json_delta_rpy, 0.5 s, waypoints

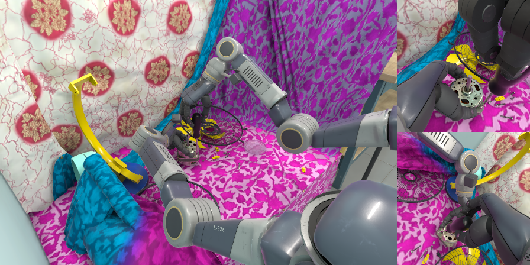R 628 -23 193, 1 -1 -100, 37 93 0, 21, tips 14 28 124, 25 64 125, 6 64 125, -10 43 56, -22 42 51. L 675 -16 60, -27 -59 -76, -90 43 0, 68, tips 15 -6 125, 23 -88 125, 6 -89 126, -11 -43 56, -22 -42 51. Camera 74 441 675, 61 -52 -59, -66 -75 -2

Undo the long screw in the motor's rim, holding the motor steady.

{"right": {"position": {"x": -4.2, "y": -1.8, "z": 0.0}, "rotation": {"roll": -0.8, "pitch": -1.6, "yaw": 37.5}, "grip": 0.08, "thumb": {"thumb_x": 2.0, "thumb_y": 15.9, "thumb_z": -3.9}, "index": {"index_x": -2.3, "index_y": -9.0, "index_z": -2.0}, "middle": {"middle_x": -0.8, "middle_y": -7.0, "middle_z": -2.3}, "ring": {"ring_x": -0.2, "ring_y": 0.4, "ring_z": -0.3}, "little": {"little_x": 0.7, "little_y": -0.8, "little_z": 0.3}}, "left": {"position": {"x": 0.1, "y": 0.1, "z": -0.1}, "rotation": {"roll": 0.1, "pitch": 0.1, "yaw": 0.0}, "grip": 0.56, "thumb": {"thumb_x": 2.3, "thumb_y": -43.0, "thumb_z": -9.0}, "index": {"index_x": -1.4, "index_y": 21.1, "index_z": -2.0}, "middle": {"middle_x": -0.2, "middle_y": 22.9, "middle_z": -5.0}, "ring": {"ring_x": 0.7, "ring_y": 0.4, "ring_z": 0.5}, "little": {"little_x": 0.8, "little_y": 0.8, "little_z": 0.7}}}
